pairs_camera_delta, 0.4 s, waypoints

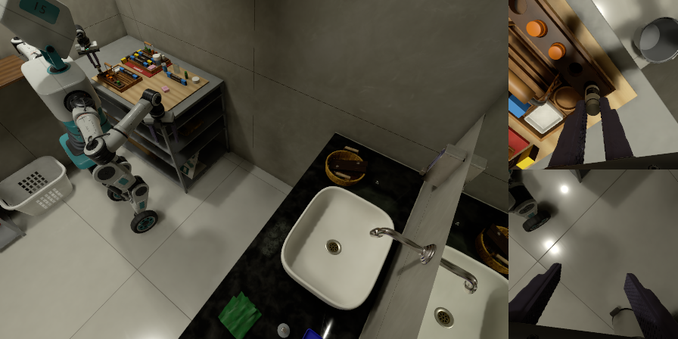R -435 -149 1318, -2 59 80, 100 0 2, 87. L -1105 -732 1855, -8 46 88, -92 32 -25, 18. Base. Camera 2007, 1 -60 -80

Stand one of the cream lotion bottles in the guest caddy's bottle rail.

R: position x=+0 y=+0 z=+0 | L: position x=+2 y=+3 z=+4 rotation rx=-0.1 ry=+0.0 rz=+0.0 grip=-2 | base forward=+0 left=+0 turn_left=+0.0
